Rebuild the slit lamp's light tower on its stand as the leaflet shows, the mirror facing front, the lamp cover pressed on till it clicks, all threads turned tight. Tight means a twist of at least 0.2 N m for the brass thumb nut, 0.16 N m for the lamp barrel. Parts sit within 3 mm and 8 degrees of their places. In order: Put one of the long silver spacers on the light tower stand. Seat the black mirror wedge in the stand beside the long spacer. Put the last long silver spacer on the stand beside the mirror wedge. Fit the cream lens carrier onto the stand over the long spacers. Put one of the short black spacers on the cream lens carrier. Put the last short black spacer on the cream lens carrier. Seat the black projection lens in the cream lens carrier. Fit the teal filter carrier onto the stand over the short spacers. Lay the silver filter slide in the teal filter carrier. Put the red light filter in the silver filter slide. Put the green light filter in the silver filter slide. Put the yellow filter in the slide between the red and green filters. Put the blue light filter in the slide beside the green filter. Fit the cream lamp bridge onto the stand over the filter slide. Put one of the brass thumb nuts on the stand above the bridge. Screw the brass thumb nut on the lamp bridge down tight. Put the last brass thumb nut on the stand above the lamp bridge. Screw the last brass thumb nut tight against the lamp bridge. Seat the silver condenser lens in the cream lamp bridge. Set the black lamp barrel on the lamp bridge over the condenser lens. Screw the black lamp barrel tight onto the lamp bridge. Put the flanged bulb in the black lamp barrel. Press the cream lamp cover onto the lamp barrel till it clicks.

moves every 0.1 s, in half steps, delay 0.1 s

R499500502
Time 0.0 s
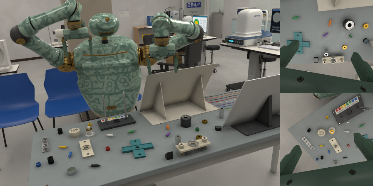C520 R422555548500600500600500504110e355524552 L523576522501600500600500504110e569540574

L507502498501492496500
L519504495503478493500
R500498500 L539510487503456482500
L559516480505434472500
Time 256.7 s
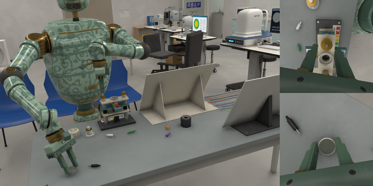C520 R424646447530594484454500411034e359564500 L448601543500600500485500599035e500561590

R500450502 L500490502
R498468502
R500484500
hold
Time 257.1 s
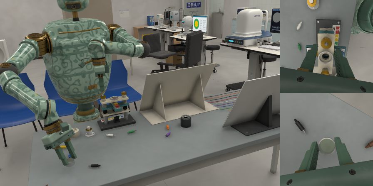C520 R424637447530594484454500411034e356559499 L447599543500600500485500599035e500559589

hold
R500498502
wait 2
B500504496
B500512487
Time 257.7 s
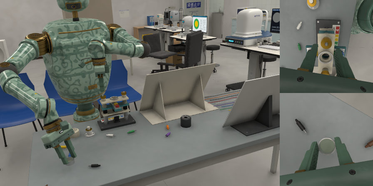C520 R424636447530594484454500411034e356559499 L447599543500600500485500599035e500559590

B501521477
B501529469
B502537460
B502544451
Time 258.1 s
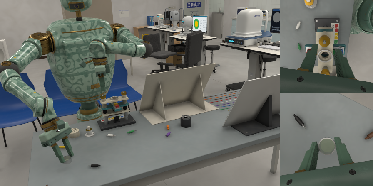C520 R419636451530594483449500414034e355559507 L449599545500600500491500600035e505559588

B503552444
B503557438
B504562432
B505566428
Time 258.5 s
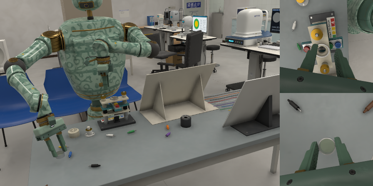C520 R409636461527594478436500423034e354559527 L453599550500600500506500600035e515559584

R500498500 B506569426
B506571423
B505571423
B505569424
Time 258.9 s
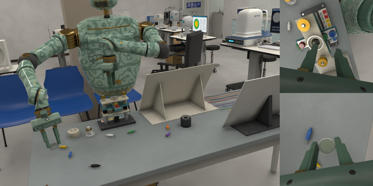C520 R398636478521594473421500439034e358559554 L460599555500600500528500596035e527559576

B505568426
B505565429
B504561434
B503556440
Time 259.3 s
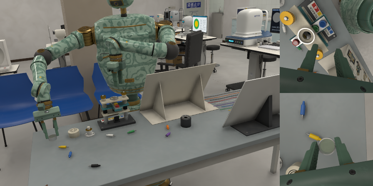C520 R391636497515594469410500457034e368559580 L467599560500600500547500588035e538559565

B503550446
B502542454
B502535462
B501527471
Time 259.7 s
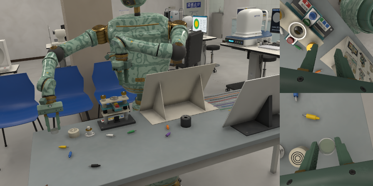C520 R389636512510594467404500472034e379559597 L474599561500600500561500579035e544559556

B501518481
B500509490
hold
hold
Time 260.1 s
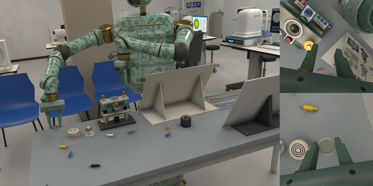C520 R388636518508594467403500478034e384559603 L477599562500600500566500575035e546559552

hold
hold
R515488506 L510482497500490500536
R528478514500498500500 L520460493500476500500
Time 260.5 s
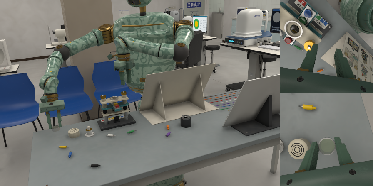C520 R388636518508594467403500478034e384559603 L476599562500600500566500575035e546559552

R552458523 L539430486500452500500
R574444532502496499500 L556408478500430500500
R588434537502494499500 L567398473500416500500
R592430539 L571402472502408499500
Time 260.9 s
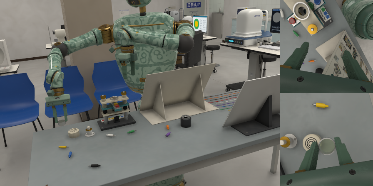C520 R397628522508594466403500476034e380554607 L483586559500600499539501592071e554545548

R593430541503496500500 L571432472502406499500
R593430541503494500500 L573464471502404499500
R593430541502494499500 L576486468502402499500
R594430539502494499500 L579494469502402499500
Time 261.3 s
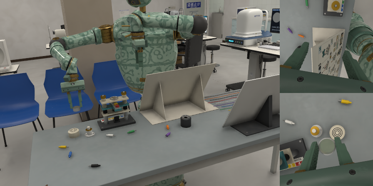C520 R416614530509594467404499473034e378547609 L498572553500600500473500596071e570526549

R595432541 L579498469500400500500
R597438540503496500500 L577498470500400500500
R604458542503494500500 L576498468502402499500
R606484545503494500500 L576502468502402499500
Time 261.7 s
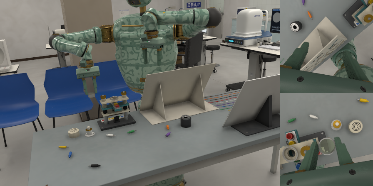C520 R436600537510594467404500471034e380542606 L514571546499600500416500555071e587520553

R598518541500494500500 L571518472500408497500
R584542535500494500500 L565538474500416497500
R558546524 L556572475499426498500
R532536513 L550602477500432500500
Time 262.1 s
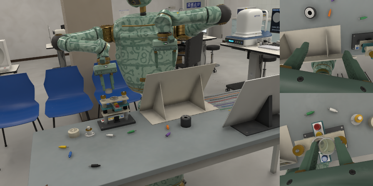C520 R457603546511594468406499466034e388545595 L531577539500600500401500484071e601520559

R513520508e505504494 L550618480500436500500
L550620480500436500500
L550618480499436498500
L547618480499438498500
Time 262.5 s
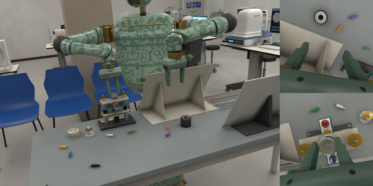C520 R460607547511594468406500466034e389545594 L540598535500600501416500445071e606530560

R500500500 L546618481498440501500
L542612483498446501500
L529588488498464501500
L514560495499482498500
